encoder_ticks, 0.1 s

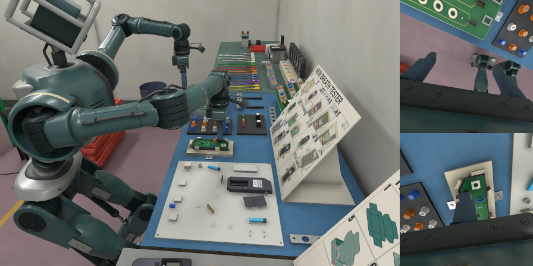R joints 98 5 -99 71 -80 85 -105, 504 22 45, 0 0 -100, -18 -98 0, 0. L joints -26 117 34 112 114 -86 35, 387 343 146, 0 0 -100, 0 -100 0, 110. Torso joints 270. Base. Camera 403 -881 567, 3 87 -49, 100 -6 -5
3161,2110,917,2858,1138,3010,854,0,1750,3379,2438,3324,3348,1073,2448,110,270,0,0,2048

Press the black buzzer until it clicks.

3147,2108,909,2855,1129,2997,853,0,1747,3381,2438,3322,3348,1074,2447,110,270,0,0,2048
